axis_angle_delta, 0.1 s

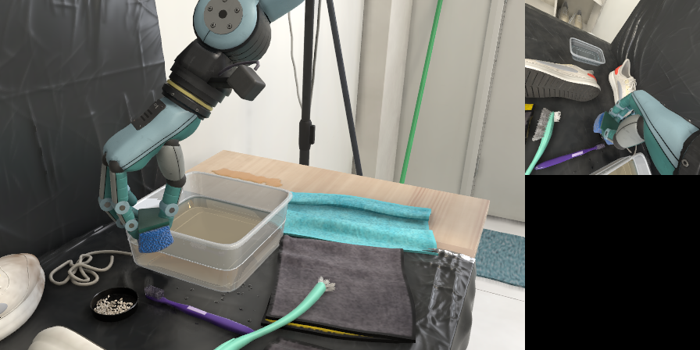R 726 435 151, 0 1 -100, 60 80 1, 13, tips 17 32 124, 21 60 125, 4 60 125, -13 56 122, -28 56 109. Camera 369 835 428, 43 -82 -39, -88 -47 0

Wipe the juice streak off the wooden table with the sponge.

position: 0.5 -6.0 2.6; rotation: -0.07 -0.03 -1.00 7.0; gripper: 0.0; thumb: -0.2 0.4 -0.1; index: 0.0 -0.4 -0.1; middle: 0.0 -0.2 0.0; ring: 0.0 -0.3 -0.1; little: 0.0 0.0 0.0
